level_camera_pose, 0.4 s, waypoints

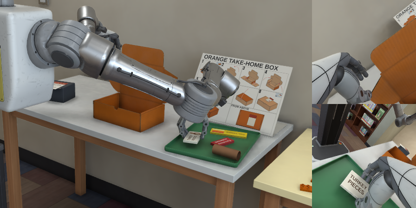R 162 598 1486, 0 100 0, -98 0 22, 49, tips 13 17 134, 25 83 135, 7 82 136, -12 79 131. L -181 387 1887, 11 98 16, -58 20 -79, 34, tips 14 -26 134, 25 -76 136, 7 -76 135, -11 -76 132. Base. Camera 1394, 1 31 95, 100 -4 0
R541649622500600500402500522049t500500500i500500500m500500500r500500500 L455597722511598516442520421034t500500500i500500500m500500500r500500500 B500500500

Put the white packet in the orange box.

R541643621500600500402500522035t500511499i500495499m500494499 L454597722511598516442520421035t500501500
